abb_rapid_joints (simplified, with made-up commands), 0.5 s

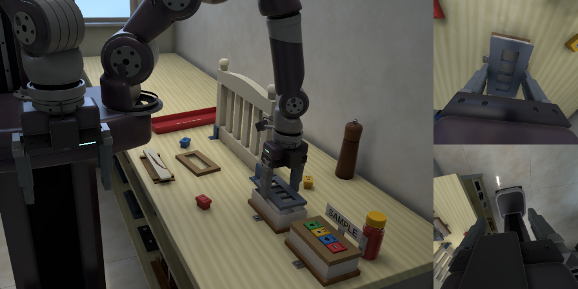R joints -36 13 16 106 0 45 36, 349 23 264, 0 0 -100, 0 -100 0, 94. L joints 66 37 23 107 -1 13 -66, 203 504 74, -1 0 -100, 2 100 0, 71. Torso joints 737. Base. Camera 886 -9 568, -81 40 -42, 42 90 5
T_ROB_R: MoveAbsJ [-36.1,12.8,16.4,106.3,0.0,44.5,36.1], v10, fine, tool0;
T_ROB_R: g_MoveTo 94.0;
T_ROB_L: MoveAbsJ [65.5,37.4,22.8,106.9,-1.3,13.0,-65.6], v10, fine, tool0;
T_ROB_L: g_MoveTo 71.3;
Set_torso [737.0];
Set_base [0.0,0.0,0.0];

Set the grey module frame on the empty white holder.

T_ROB_L: MoveAbsJ [65.5,39.8,23.6,105.4,-1.2,11.3,-65.7], v30, fine, tool0;
T_ROB_L: g_MoveTo 61.7;
Set_base [-0.1,0.0,0.0];
